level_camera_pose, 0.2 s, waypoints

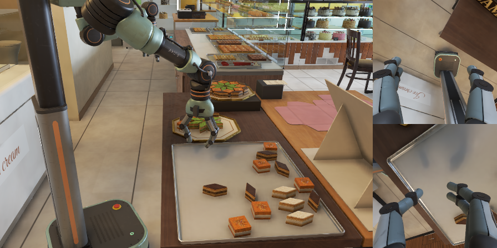R 44 465 913, -1 100 0, 94 0 -35, 47, tips 0 -33 145, 12 32 146, -12 31 146. L -181 344 1643, 0 100 0, 50 0 -87, 126, tips 0 75 145, 12 -74 147, -12 -74 147. Base. Camera 546, 0 41 91, 100 -1 0
R511616478499600500594500465047t500500500i500500500m500500500 L455586661500600500550500413126t500500500i500500500m500500500 B500500500

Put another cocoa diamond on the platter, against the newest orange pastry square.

R514616466499600500600501499047t500501500
